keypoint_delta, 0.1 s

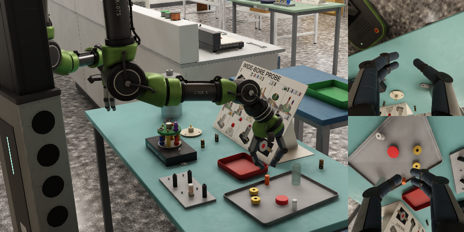R 245 636 1296, 0 100 1, -100 0 -1, 19, tips 0 -18 145, 12 17 147, -12 17 147. L -284 625 1864, 0 100 0, 3 0 100, 30, tips 0 24 145, 12 -23 146, -12 -22 146. Base. Camera 1511, -2 34 94, 100 5 0

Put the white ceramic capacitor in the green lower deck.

R542509448506499491498499503t500500500i500500500m500500500 L500500500500500505500500496t500499500i500500500m500500500 B500500500
